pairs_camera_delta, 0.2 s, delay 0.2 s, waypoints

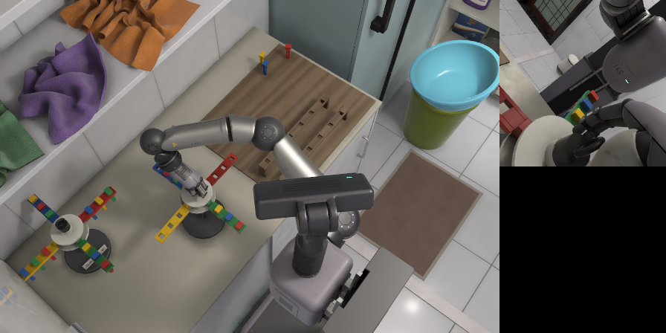R -156 59 1423, 3 47 88, 81 50 -30, 38, tips 12 14 104, 20 64 105, 6 65 105, -9 34 55. Base. Camera 2282, -4 -47 -88

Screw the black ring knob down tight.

position x=+0 y=-1 z=-2 rotation rx=-1.2 ry=-17.9 rz=-34.1 grip=+1 thumb thumb_x=+0 thumb_y=+0 thumb_z=+0 middle middle_x=+0 middle_y=+0 middle_z=+0 ring ring_x=+0 ring_y=+0 ring_z=+0 | base forward=+0 left=+0 turn_left=+0.0
